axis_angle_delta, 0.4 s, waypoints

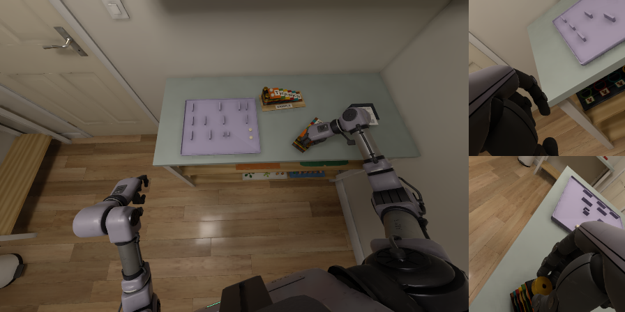R 427 -472 77, 0 0 -100, 29 96 0, 18, tips 14 30 124, 22 63 125, 5 63 124, -11 40 64, -27 37 58. L 410 299 146, 0 0 -100, -99 15 0, 15, tips 15 -25 109, 23 -67 109, 5 -43 74, -11 -40 66, -27 -38 59. Base. Head -17 69. Camera 213 -16 784, 35 -11 -93, -29 -96 0

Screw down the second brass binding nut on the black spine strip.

right position: -0.1 0.1 -0.1; rotation: 0.00 0.00 -1.00 47.6; gripper: 0.3; thumb: 0.2 1.2 -0.4; index: -0.1 -0.8 -0.2; middle: 0.0 -0.4 -0.1; ring: 0.0 0.0 -0.4; little: 0.0 0.0 -0.4
left position: 0.0 0.0 0.0; rotation: 0.93 -0.25 0.26 0.1; gripper: 1.5; thumb: 0.0 0.0 0.0; index: 0.1 0.0 0.0; middle: 0.0 0.0 0.0; ring: 0.0 0.0 0.0; little: 0.0 0.0 0.0
base: 0.0 0.0 0.0
head: 0.1 0.0
